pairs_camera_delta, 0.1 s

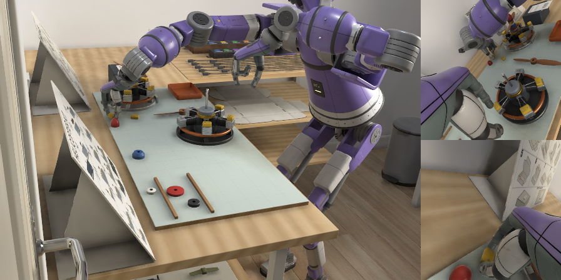R -323 -87 1644, -6 90 43, -78 -31 54, 11, tips 15 28 124, 15 64 125, 6 44 73, -10 40 64. L 103 -168 1454, -6 90 43, 98 14 -16, 18, tips 15 -25 125, 15 -70 126, 6 -44 74, -10 -40 66. Base. Camera 675, 6 -90 -43

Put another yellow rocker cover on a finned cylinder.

R: position x=+23 y=-16 z=-9 rotation rx=+0.5 ry=-4.7 rz=-2.4 grip=-11 thumb thumb_x=+1 thumb_y=+15 thumb_z=-4 index index_x=+2 index_y=-13 index_z=-4 middle middle_x=+0 middle_y=+0 middle_z=-3 ring ring_x=+0 ring_y=+0 ring_z=-3 | L: grip=-1 thumb thumb_x=+0 thumb_y=+0 thumb_z=+0 index index_x=+0 index_y=+1 index_z=+0 middle middle_x=+0 middle_y=+1 middle_z=-1 ring ring_x=+0 ring_y=+0 ring_z=-1 | base forward=+0 left=+0 turn_left=+0.0
